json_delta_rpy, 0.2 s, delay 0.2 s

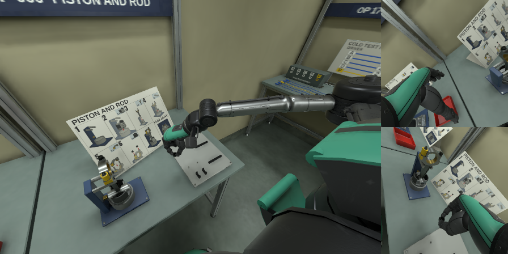R 400 -186 167, 0 0 -100, 76 65 0, 1, tips 15 36 124, 16 58 126, 6 45 63, -10 42 56, -22 41 51. L 401 271 312, 0 0 -100, -100 0 0, 96, tips 15 12 123, 21 -106 124, 4 -106 125, -13 -107 122, -28 -104 102. Base. Camera 88 -47 582, 63 -42 -65, -54 -84 2

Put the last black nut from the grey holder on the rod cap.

{"right": {"position": {"x": 0.1, "y": 16.7, "z": 10.2}, "rotation": {"roll": 0.0, "pitch": 0.1, "yaw": 8.5}, "grip": 0.00}}
